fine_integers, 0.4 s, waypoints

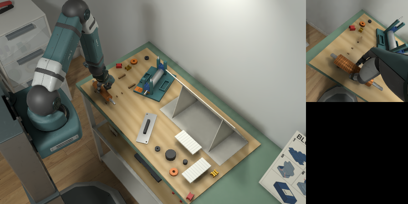R 376 265 58, -39 15 -91, 92 10 -37, 16, tips 15 26 124, 15 70 125, 7 44 64. Base. Camera -35 -896 1467, 32 53 -78, 84 -55 -2
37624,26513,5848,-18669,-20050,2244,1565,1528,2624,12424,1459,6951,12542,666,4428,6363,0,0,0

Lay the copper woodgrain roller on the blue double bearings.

39801,26726,12944,-19214,-19303,2161,73,2043,6761,10428,2336,2555,10263,666,4466,6293,0,0,3
